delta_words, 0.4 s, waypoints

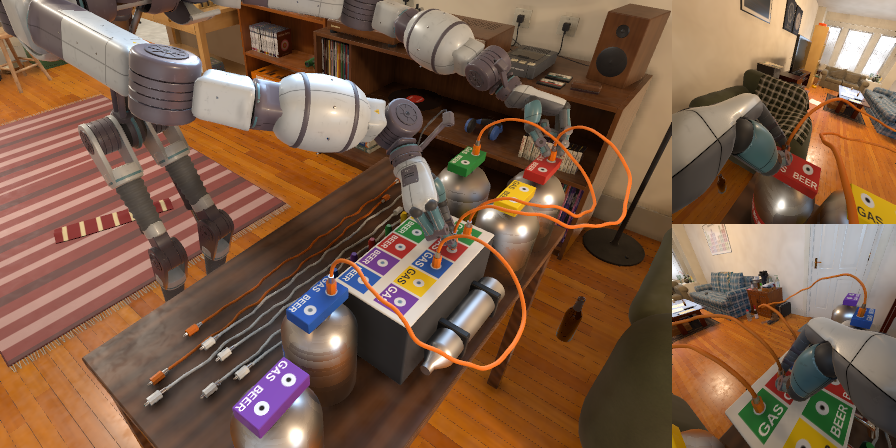R 217 576 674, 53 80 -26, -32 -9 -94, 1, tips 21 43 152, 24 71 154, 8 56 78. L 499 530 934, 8 71 -70, -99 11 0, 0, tips 21 -45 152, 24 -74 155, 9 -56 78. Base. Camera 781, -1 63 78, 100 1 0

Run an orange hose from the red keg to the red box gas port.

R right 3 down 15 near 4 tipleft 1 close 1t505538482i508463480m500500499 L right 4 down 17 near 2 tipaway 1t505462482i508538481m500499499
